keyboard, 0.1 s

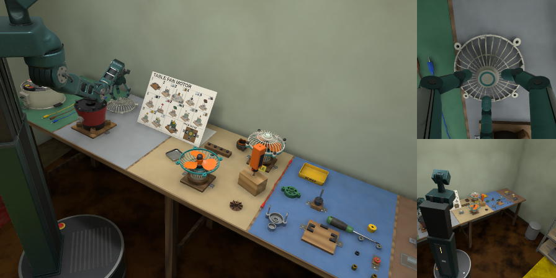R -473 865 1689, 2 99 15, 45 12 -88, 57, tips 0 -37 152, 32 19 153, -32 18 153. Base. Camera 1747, 4 56 83, 100 -7 0

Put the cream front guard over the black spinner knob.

> f6 k2 x1
